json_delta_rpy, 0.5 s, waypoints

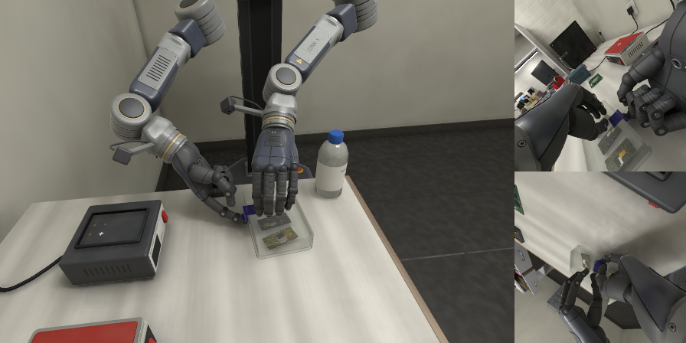R 703 -119 83, 25 97 2, 16 -2 -99, 0, tips 33 78 94, 29 117 118, 5 40 64, -10 37 59, -22 38 55. L 734 -89 54, 34 -9 -94, -91 22 -35, 7, tips 16 -38 123, 21 -60 125, 4 -60 125, -12 -60 122, -28 -62 109. Camera 1113 -129 410, -80 6 -59, 10 99 -3

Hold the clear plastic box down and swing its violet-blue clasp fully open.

{"right": {"position": {"x": -1.3, "y": -7.3, "z": 2.9}, "rotation": {"roll": 8.5, "pitch": -2.7, "yaw": -4.4}, "thumb": {"thumb_x": 0.1, "thumb_y": 0.1, "thumb_z": -0.2}, "index": {"index_x": -0.7, "index_y": -18.1, "index_z": 7.3}, "middle": {"middle_x": 0.0, "middle_y": -0.4, "middle_z": 0.5}, "ring": {"ring_x": -0.2, "ring_y": 0.6, "ring_z": -0.2}, "little": {"little_x": 0.2, "little_y": -0.3, "little_z": 0.3}}, "left": {"position": {"x": -4.4, "y": 1.4, "z": -19.3}, "rotation": {"roll": 0.7, "pitch": 0.7, "yaw": 0.0}, "grip": 0.46, "thumb": {"thumb_x": -4.0, "thumb_y": 37.3, "thumb_z": 3.3}, "index": {"index_x": 0.0, "index_y": 0.2, "index_z": 0.2}, "middle": {"middle_x": 0.0, "middle_y": -0.5, "middle_z": 0.2}, "ring": {"ring_x": 0.0, "ring_y": -0.5, "ring_z": 0.0}, "little": {"little_x": 0.1, "little_y": 0.0, "little_z": 0.0}}}
